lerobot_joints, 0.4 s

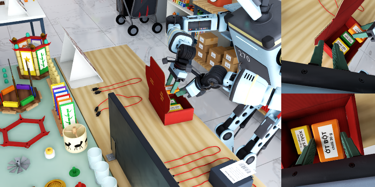R joints 112 25 -91 105 66 -87 86, 525 -72 109, 34 -3 -94, -7 -100 1, 54. L joints 115 51 -83 102 101 -49 -10, 583 137 227, 34 -65 -67, -85 -52 7, 20. Torso joints 411. Base. Camera 1159 1130 987, -30 -77 -56, -93 36 1
{"right_j1.pos": 111.9, "right_j2.pos": 24.6, "right_j3.pos": -91.3, "right_j4.pos": 105.4, "right_j5.pos": 65.5, "right_j6.pos": -87.0, "right_j7.pos": 85.9, "right_grip.pos": 49, "left_j1.pos": 114.5, "left_j2.pos": 50.7, "left_j3.pos": -83.4, "left_j4.pos": 101.8, "left_j5.pos": 101.4, "left_j6.pos": -49.0, "left_j7.pos": -9.7, "left_grip.pos": 18, "t1.pos": 410.5, "forward.pos": 0.0, "left.pos": 0.0, "turn_left.pos": 0.0}

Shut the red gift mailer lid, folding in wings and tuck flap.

{"right_j1.pos": 112.0, "right_j2.pos": 23.7, "right_j3.pos": -92.7, "right_j4.pos": 103.6, "right_j5.pos": 64.9, "right_j6.pos": -85.1, "right_j7.pos": 85.7, "right_grip.pos": 40, "left_j1.pos": 114.8, "left_j2.pos": 50.8, "left_j3.pos": -83.2, "left_j4.pos": 101.8, "left_j5.pos": 101.5, "left_j6.pos": -49.2, "left_j7.pos": -9.7, "left_grip.pos": 18, "t1.pos": 408.9, "forward.pos": 0.0, "left.pos": 0.0, "turn_left.pos": 0.0}
